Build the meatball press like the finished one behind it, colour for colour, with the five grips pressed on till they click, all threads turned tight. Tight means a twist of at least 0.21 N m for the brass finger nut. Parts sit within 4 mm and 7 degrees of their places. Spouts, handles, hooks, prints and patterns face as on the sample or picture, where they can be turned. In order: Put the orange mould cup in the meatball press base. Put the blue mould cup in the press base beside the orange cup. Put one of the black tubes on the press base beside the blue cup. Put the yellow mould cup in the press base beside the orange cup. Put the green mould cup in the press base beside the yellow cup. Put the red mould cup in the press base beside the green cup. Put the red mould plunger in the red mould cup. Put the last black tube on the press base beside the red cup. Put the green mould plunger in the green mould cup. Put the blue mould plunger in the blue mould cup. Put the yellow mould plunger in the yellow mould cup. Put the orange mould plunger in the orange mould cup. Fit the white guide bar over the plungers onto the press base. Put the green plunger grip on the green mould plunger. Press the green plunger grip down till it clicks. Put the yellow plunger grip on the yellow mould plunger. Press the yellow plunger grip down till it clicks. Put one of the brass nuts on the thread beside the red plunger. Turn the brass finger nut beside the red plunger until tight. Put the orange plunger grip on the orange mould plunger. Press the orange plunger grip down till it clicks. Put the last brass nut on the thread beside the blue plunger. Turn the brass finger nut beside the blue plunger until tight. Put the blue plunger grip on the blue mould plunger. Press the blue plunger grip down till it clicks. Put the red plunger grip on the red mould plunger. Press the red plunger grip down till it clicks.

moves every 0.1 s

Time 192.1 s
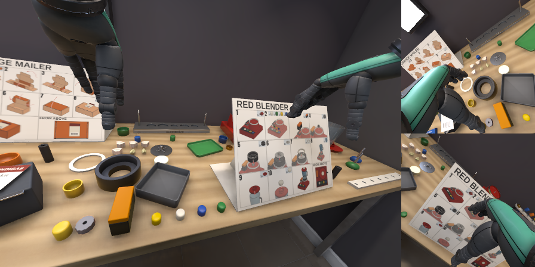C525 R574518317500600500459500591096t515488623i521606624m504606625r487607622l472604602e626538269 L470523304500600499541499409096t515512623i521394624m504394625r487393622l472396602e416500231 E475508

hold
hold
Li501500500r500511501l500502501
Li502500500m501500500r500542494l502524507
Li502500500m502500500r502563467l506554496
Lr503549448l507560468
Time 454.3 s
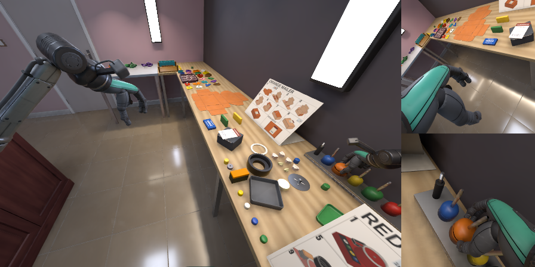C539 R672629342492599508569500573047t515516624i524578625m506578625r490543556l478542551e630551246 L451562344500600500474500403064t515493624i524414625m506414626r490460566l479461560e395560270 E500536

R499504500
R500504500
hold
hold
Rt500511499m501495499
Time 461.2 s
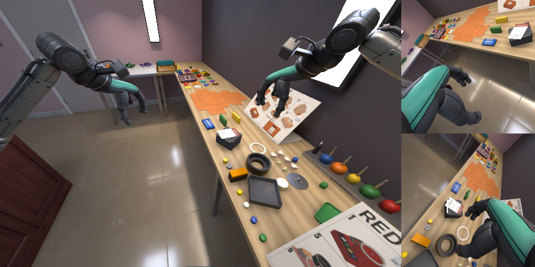C539 R561552344500600499474501597063t515507625i524585625m506585625r490540566l478539559e622539267 L451562344500600500474500403064t515493624i524414625m506414626r490460566l479461560e395559269 E500536

B489503464
B485504452
B482505441
B479506432
B477507425
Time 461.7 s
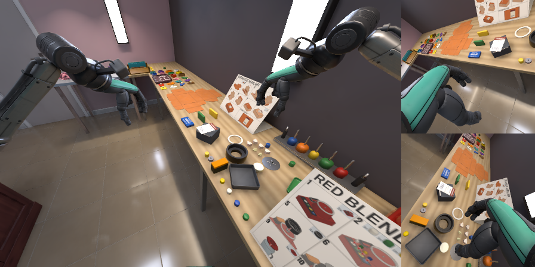C539 R561552344500600500474500597063t515507625i524585625m506585625r490540566l478539559e621539270 L451562344500600500474500403064t515493624i524414625m506414626r490460566l479461560e394559268 E500536

B475508420
B474508417
B474508416
B475508417
B476508420
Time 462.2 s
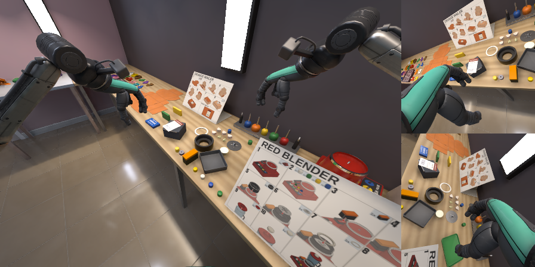C539 R561552344500600500474500597063t515507625i524585625m506585625r490540566l478539559e620539271 L451562344500600500474500403064t515493624i524414625m506414626r490460566l479461560e394560268 E500536

B477507425
B479506432
B482505441
B485504451
B489503463
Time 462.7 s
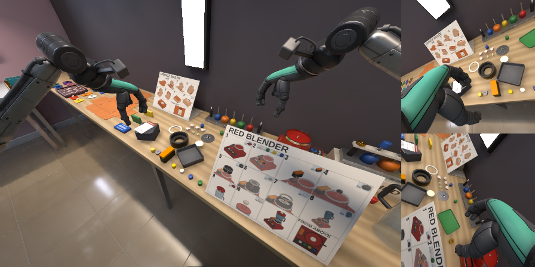C539 R561552344500600500474500597063t515507625i524585625m506585625r490540566l478539559e621539268 L451561344500600500474500403064t515493624i524414625m506414626r490460566l479461560e395559269 E500536

B493502476
B497501488
B498499491
B498497483
B495494469
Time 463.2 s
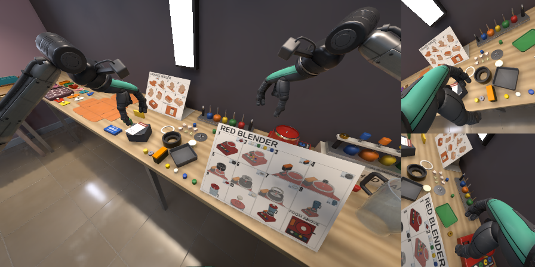C539 R561552344500600499474501597063t515507625i524585625m506585625r490540566l478539559e622539267 L451562344500600500474500403064t515493624i524414625m506414626r490460566l479461560e395559268 E500536

B493491454
B491489442
B490488432
B489487426
B488485421
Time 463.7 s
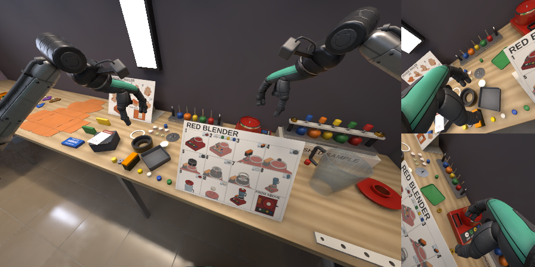C539 R561552344500600500474500597063t515507625i524585625m506585625r490540566l478539559e622539266 L451562344500600500474500403064t515493624i524414625m506414626r490460566l479461560e395559270 E500536

B488485418
B487485418
B488486422
B489487428
B491489437
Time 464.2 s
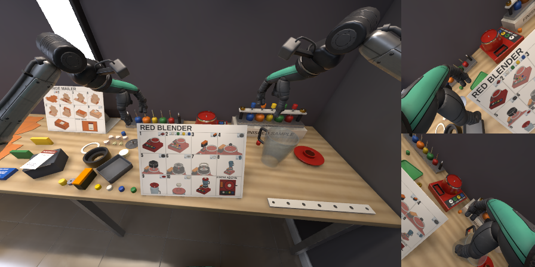C539 R561552344500600500474500597063t515507625i524585625m506585625r490540566l478539559e620539269 L450561344500600500474500403064t515493624i524414625m506414626r490460566l479461560e393560268 E500536

B492491448
B494493461
B496495474
B499497487
B499498491
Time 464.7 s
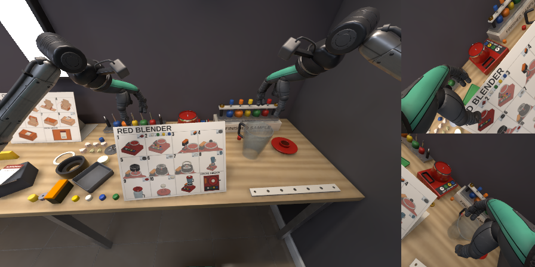C539 R561552344500600500474500597063t515507625i524585625m506585625r490540566l478539559e621539266 L451561344500600500474500403064t515493624i524414625m506414626r490460566l479461560e395559270 E500536

B499496484
B498492470
B497488457
B495485445
B494482435
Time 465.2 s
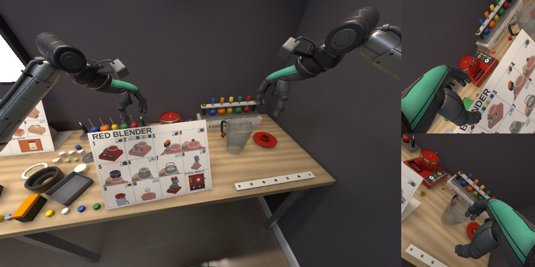C539 R561552344500600500474501597063t515507625i524585625m506585625r490540566l478539559e622539266 L451562344500600500474500403064t515493624i524414625m506414626r490460566l479461560e396559269 E500536

B493480427
B493479422
B492478418
B492478416
B492478416
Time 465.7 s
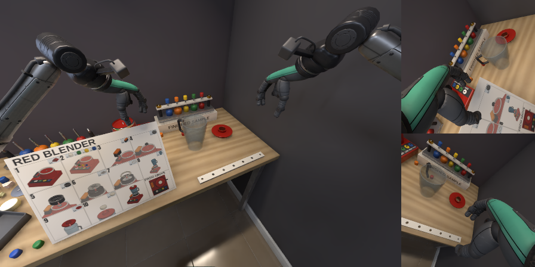C539 R561552344500600500474500597063t515507625i524585625m506585625r490540566l478539559e619539269 L451562344500600500474500403064t515493624i524414625m506414626r490460566l479461560e393559266 E500536

B493479419
B494480424
B494482432
B495484441
B496487452
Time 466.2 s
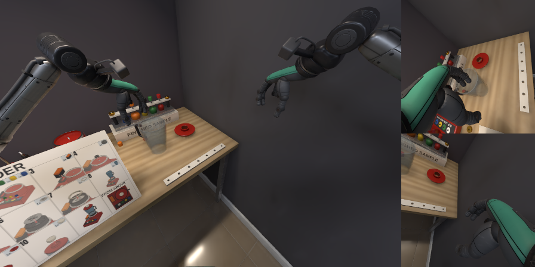C539 R561552344500600500474500597063t515507625i524585625m506585625r490540566l478539559e620539268 L451562344500600500474500403064t515493624i524414625m506414626r490460566l479461560e394559268 E500536

B497490463
B498494476
hold
hold
hold
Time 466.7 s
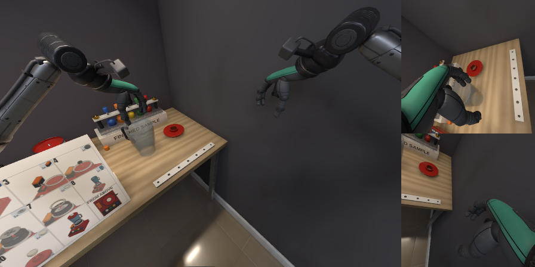C539 R561552344500600500474500597063t515507625i524585625m506585625r490540566l478539559e622539266 L451562344500600500474500403064t515493624i524414625m506414626r490460566l479461560e395559270 E500536

hold
hold
hold
L506507502500496500500t500494500i500505500m500505500
L510515505500492500500
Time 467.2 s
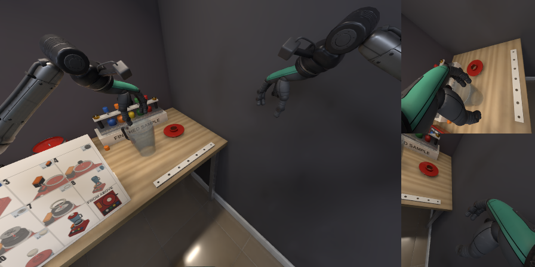C539 R561552344500600500474500597063t515507625i524585625m506585625r490540566l478539559e622539266 L452563345500600500478500403058t515490624i524417625m506417626r490460566l479461560e396560270 E500536

L517526508500487500500t500495500i500505500m500505500
L522531510500484500500t500496500i500504500m500504500
L525535511500482500500i500502500m500502499
L526536511500481500500t500499500i500502500m500502500
L525537511501481500500t500498500m500502500
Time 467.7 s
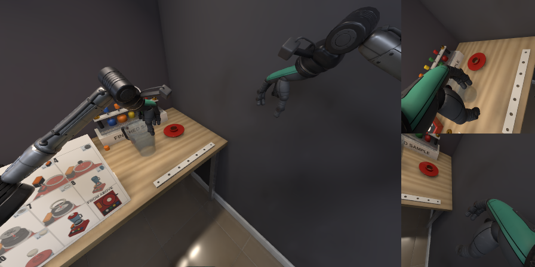C539 R561552344500600500474500597063t515507625i524585625m506585625r490540566l478539559e622539266 L463580350500600499506499400049t516485624i524421625m506421625r490460566l479461560e404566275 E500536

L525536511501481500500t500494500i500504500m500504500r500500499l500500499
L525536511500481500500t500499500i500501500m500501500r500499500l500501500
L525536511500481500500m500499500r500500501
L525537511500481500500r500500501
L526537511501481500500i500499500
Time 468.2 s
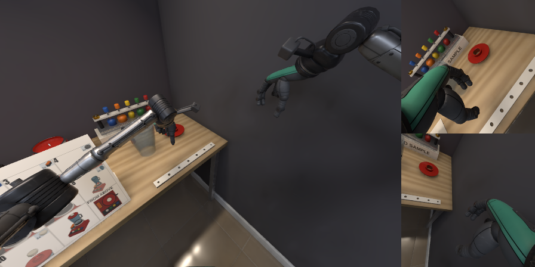C539 R561552344500600500474500597063t515507625i524585625m506585625r490540566l478539559e622539266 L475598355500600500538500408046t515484624i524423626m506422625r490460566l478461560e419574281 E500536

L526537510500481500500
L525536510500482500500
L524535511500482500500e537505509
L522532510501483500500
L518525508501486500500
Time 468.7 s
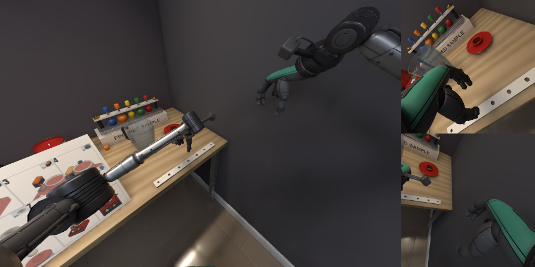C539 R561552344500600500474500597063t515507625i524585625m506585625r490540566l478539559e622539266 L486614360500600500563500422047t515484624i524422626m506422625r490460566l478461560e437578286 E500536

L513518505500491500500
L506509503500495500500
L502503501
hold
hold
hold
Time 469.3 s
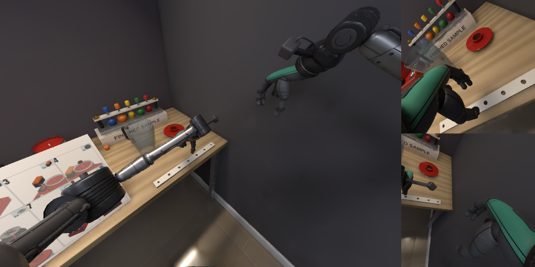C539 R561552344500600500474500597063t515507625i524585625m506585625r490540566l478539559e622539266 L490619362500600500569500428047t515484624i524422626m506422625r490460566l478461560e444579286 E500536

L499509499
L498518498
L498527498500501500500
L498528499
L499528499
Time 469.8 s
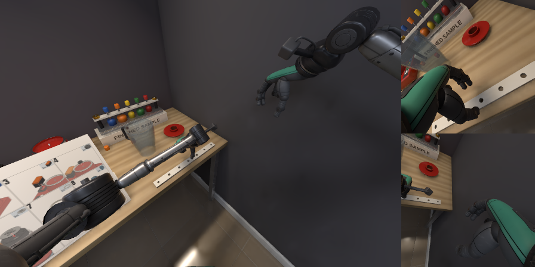C539 R561552344500600500474500597063t515507625i524585625m506585625r490540566l478539559e622539266 L489630361500600500569500427047t515484624i524422626m506422625r490460566l478461560e444582284 E500536

L500524499
L500522499
L500521500
L500520500
L500517500
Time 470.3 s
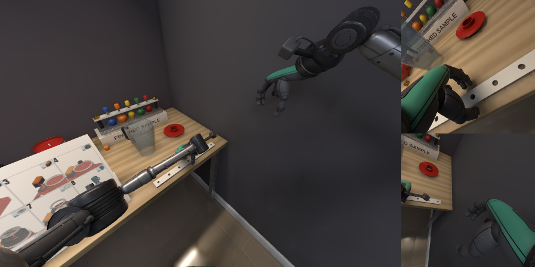C539 R561552344500600500474500597063t515507625i524585625m506585625r490540566l478539559e622539266 L489640361500600500569500427047t515484624i524422626m506422625r490460566l478461560e446585282 E500536

L500510500
hold
hold
Lt500497500i500503500m500502500
Lt500495500i500505500m500505500
Li500505500
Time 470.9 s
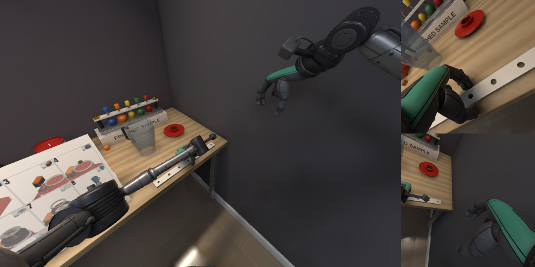C539 R561552344500600500474500597063t515507625i524585625m506585625r490540566l478539559e622539266 L489642361500600500569500427044t515483624i524424626m506424625r490460566l478461560e446585282 E500536

Lt500495500i500505500m500505500
Li500506500m500505500
L499502500t500495500i500506500m500505500
Li500506500m500505500
Lt500495500i500506500m500505500
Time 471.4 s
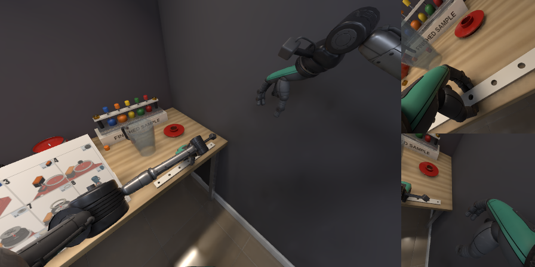C539 R561552344500600500474500597063t515507625i524585625m506585625r490540566l478539559e622539266 L489642361500600500569500427032t515479625i524432626m506432625r490460566l478461560e446585282 E500536

Lt500495500i500507500m500505500
Lt500499500i500507500m500499500
Lt500495499i499504499m500502499
Lt501486497i499507498m500506498r500500498l501499498
Lt501478494i498510496m499510496r500500497
Lt502476494i498513496m499510496r500500497l501499497
L500501499m499511496r500500497
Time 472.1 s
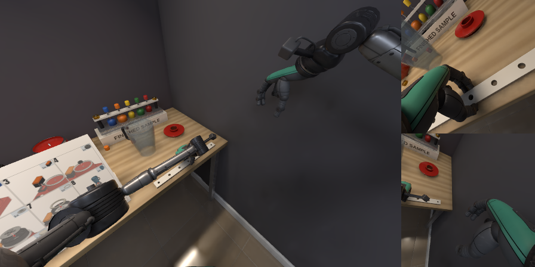C539 R561552344500600500474500597063t515507625i524585625m506585625r490540566l478539559e622539266 L489642361500600501569500427028t515477624i524434626m506434625r490460564l479460557e446585282 E500536

L500496499t502477494m500511496r500500497l500500498
L500488499i498513496r500500497l500500498e496495503
L500478500e494493505
L499471500r500500497l500499498e494492506
L500472499e495494505
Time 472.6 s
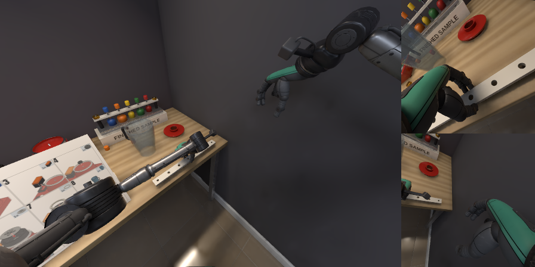C539 R561552344500600500474500597063t515507625i524585625m506585625r490540566l478539559e622539266 L489636361500600500569500427028t515477624i524435626m506434625r490460560l479460555e444584283 E500536

L500475500r500499497l500499498
L500486500
hold
Lr499499499l500499498
hold
hold
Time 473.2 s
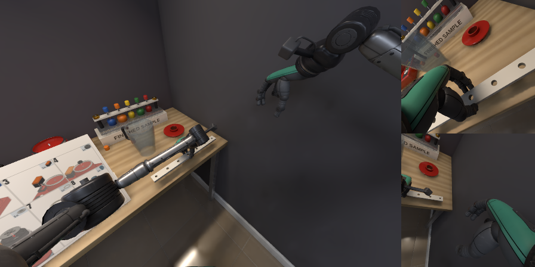C539 R561552344500600500474500597063t515507625i524585625m506585625r490540566l478539559e622539266 L489629361500600500569500427028t515477624i524435626m506434625r490458556l478458551e443582284 E500536

L498487500r500498499
L495474500
L491458501
L490451501500501500500
L489444502e489481510
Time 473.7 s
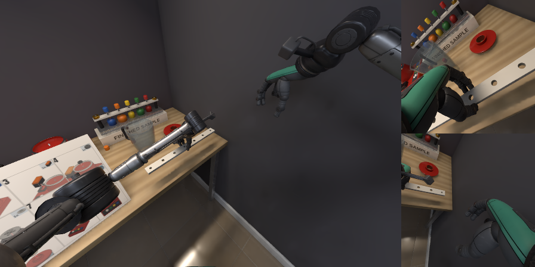C539 R561552344500600500474500597063t515507625i524585625m506585625r490540566l478539559e622539266 L486615361500600500569500427028t515477624i524435626m506434625r490457556l478458550e440579286 E500536

L489443502e491478511
L488442502e493477512
L488443502500501501500e495477511
L489443501e496476511
L489442502500501500500e491464513
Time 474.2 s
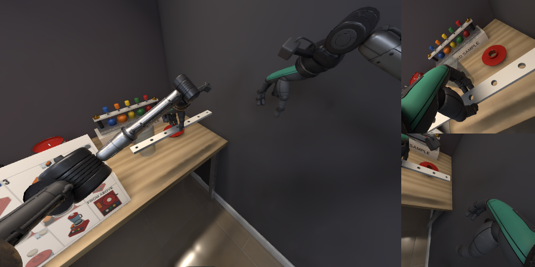C539 R561552344500600500474500597063t515507625i524585625m506585625r490540566l478539559e622539266 L480584362500600501567501426028t515477624i524435626m506434625r490457556l478458550e437567291 E500536

L489442501e483450513
L488442502e480441511
L488442502500501500500e485443507
L485446502e487450502
L473458505500502500500e477458494
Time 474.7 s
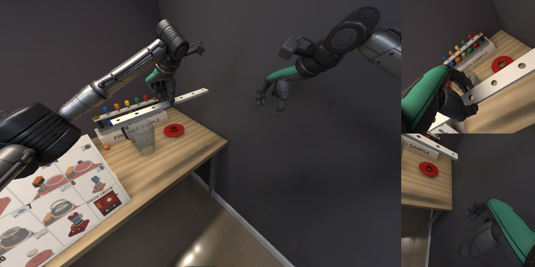C539 R561552344500600500474500597063t515507625i524585625m506585625r490540566l478539559e622539266 L473556364500600501567501425028t515477624i524435626m506435625r490457556l478458550e429542296 E500536

L458475508500502500500e469467489
L446489510499503500500e463482484
L443495511500503500500
L444499511500503500500
L449499511500503500500
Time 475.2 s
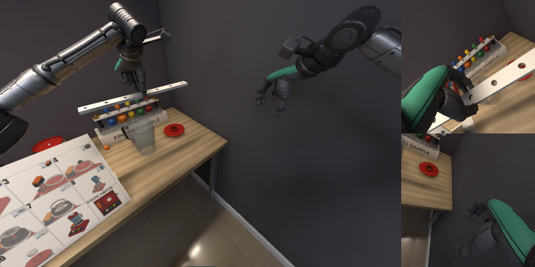C539 R561552344500600500474500597063t515507625i524585625m506585625r490540566l478539559e622539266 L447551369500600500563500422028t515477624i524435626m506435625r490457556l478458550e414533289 E500536

L459499509500503500500
L471499506
L485499502
hold
L500499500
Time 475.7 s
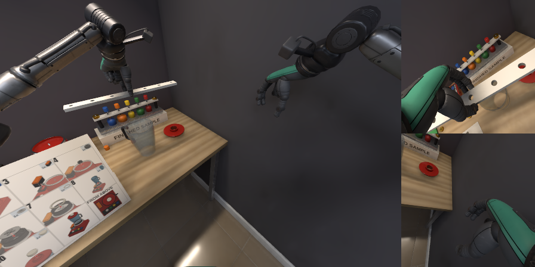C539 R561552344500600500474500597063t515507625i524585625m506585625r490540566l478539559e622539266 L437551371500600500561500421028t515477624i524435626m506435625r490457556l478458550e408534285 E500536

hold
hold
B500502500
B499506502
B497512504
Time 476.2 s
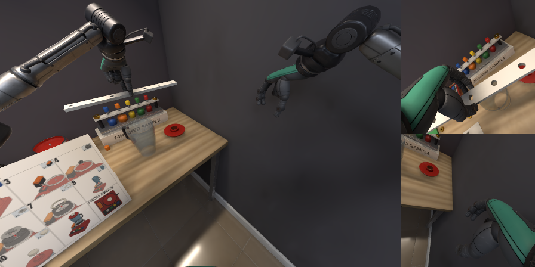C539 R561552344500600500474500597063t515507625i524585625m506585625r490540566l478539559e621539266 L437551371500600500561500421028t515477624i524435626m506435625r490457556l478458550e407534285 E500536

B495518506
B494524507
B493530509
B491536511
L498500500 B489541512
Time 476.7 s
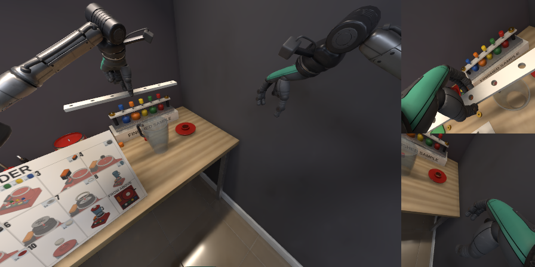C539 R561552344500600500474500597063t515507625i524585625m506585625r490540566l478539559e621539266 L437551371500600500561500421028t515477624i524435626m506435625r490457556l478458550e408534285 E500536

B488546514
B488550515
B487553516
B486555517
B485557518
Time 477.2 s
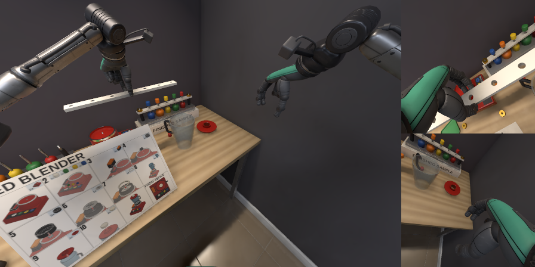C539 R561552344500600500474500597063t515507625i524585625m506585625r490540566l478539559e625539265 L437551371500600500561500421028t515477624i524435626m506435625r490457556l478458550e411534287 E500536

B485559518
B485560518
B484560518
B485559518
B485557517
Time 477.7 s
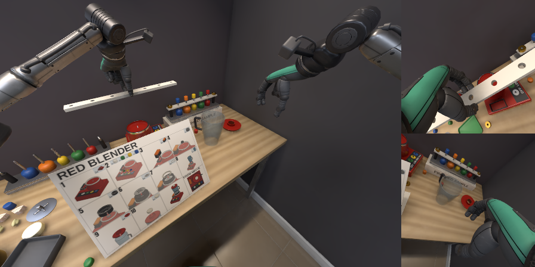C539 R561552344500600500474500597063t515507625i524585625m506585625r490540566l478539559e625539266 L437551371500600500561500421028t515477624i524435626m506435625r490457556l478458550e412534287 E500536

B486554517
B486551516
B488548515
B489544513
B491539512
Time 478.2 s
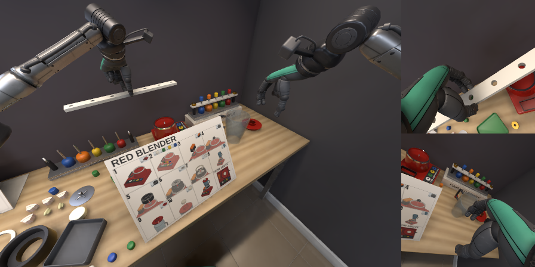C539 R561552344500600500474500597063t515507625i524585625m506585625r490540566l478539559e622539266 L437551371500600500561500421028t515477624i524435626m506435625r490457556l478458550e408534286 E500536

B492534510
B493528509
B494522507
B496516505
B498509502
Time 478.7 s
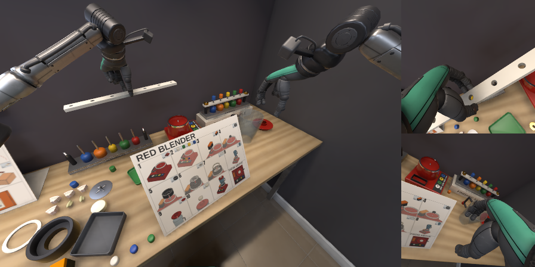C539 R561552344500600500474500597063t515507625i524585625m506585625r490540566l478539559e623539266 L437551371500600500561500421028t515477624i524435626m506435625r490457556l478458550e409534286 E500536

hold
hold
hold
hold
hold
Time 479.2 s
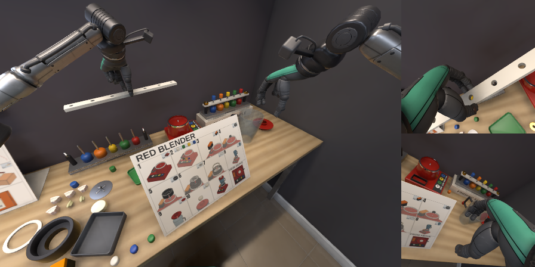C539 R561552344500600500474500597063t515507625i524585625m506585625r490540566l478539559e621539266 L437551371500600500561500421028t515477624i524435626m506435625r490457556l478458550e408534285 E500536

hold
hold
hold
hold
L491507501
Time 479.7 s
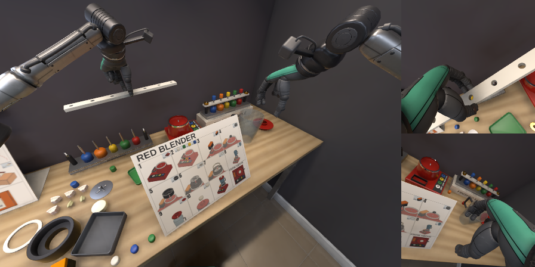C539 R561552344500600500474500597063t515507625i524585625m506585625r490540566l478539559e622539266 L437551371500600500561500421028t515477624i524435626m506435625r490457556l478458550e408534285 E500536

L480516503500501500500
L467527506500502500500
L460533508501503500500
L456537508
L456538508501502500500
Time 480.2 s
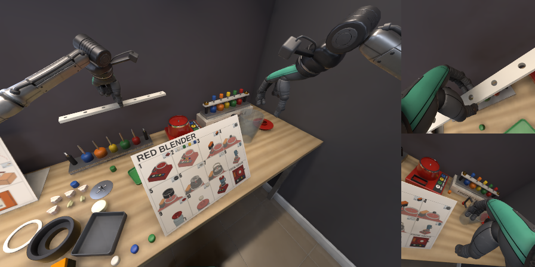C539 R561552344500600500474500597063t515507625i524585625m506585625r490540566l478539559e622539266 L419567375500600500559500419028t515477624i524435626m506435625r490457556l478458550e401541280 E500536

L456538508500503500500
L456538508500503500500e489510488
L455537508501502500500e491509490
L455537508501502500500e493509490
L456537508501503500500e497510495
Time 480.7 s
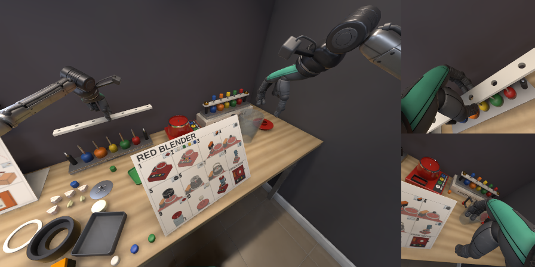C539 R561552344500600500474500597063t515507625i524585625m506585625r490540566l478539559e622539266 L399584378500600500555500417028t515477624i524435626m506435625r490457556l478458550e396546274 E500536

L459535508e500509498
L468528506501502500500
L477521504
L489509503
L496503501
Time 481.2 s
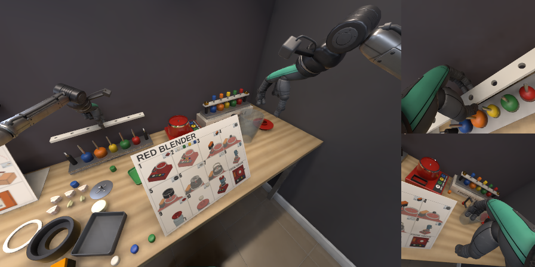C539 R561552344500600500474500597063t515507625i524585625m506585625r490540566l478539559e622539266 L385597381500600501553501415028t515477624i524435626m506435625r490457556l478458550e397550274 E500536

hold
hold
L501509496
L500519493499500500500
L500526491498500500500
